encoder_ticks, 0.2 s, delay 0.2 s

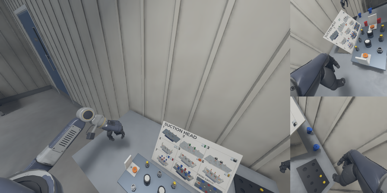R joints 85 61 -60 67 76 -74 -41, 454 -569 219, 1 2 -100, 99 16 1, 18, tips 15 24 124, 15 70 126, 6 44 74, -10 40 66, -21 39 60. L joints 78 56 -72 102 84 -85 -44, 422 272 243, 0 0 -100, -50 87 0, 22, tips 15 -21 124, 15 -73 125, 6 -43 74, -10 -40 66, -21 -39 60. Torso joints 732. Base. Camera 119 22 765, 82 21 -54, 25 -97 0
3020,2745,1365,2805,2914,1210,1581,18,15,24,124,15,70,126,6,44,74,-10,40,66,-21,39,60,2938,2684,1228,3214,3008,1079,1551,22,15,-21,124,15,-73,125,6,-43,74,-10,-40,66,-21,-39,60,732,0,0,2048

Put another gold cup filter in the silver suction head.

3013,2639,1326,2735,2855,1337,1521,18,15,24,124,15,69,126,6,44,74,-10,40,65,-21,39,60,2938,2683,1227,3214,3008,1080,1550,22,15,-21,124,15,-73,125,6,-43,74,-10,-40,66,-21,-39,60,733,0,0,2048
